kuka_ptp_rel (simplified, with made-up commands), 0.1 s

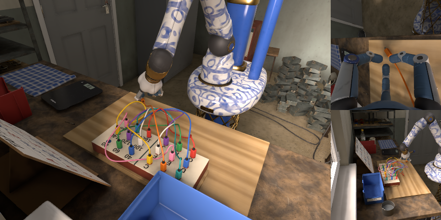R joints 19 27 10 121 -45 60 -32, 356 -194 68, -34 -50 -79, 44 66 -61, 17, tips 0 -16 133, 15 9 133, -14 8 133. Torso joints 576. Base. Camera 968 263 521, -71 -41 -58, -52 85 3

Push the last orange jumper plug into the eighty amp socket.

GRIP(16.9)
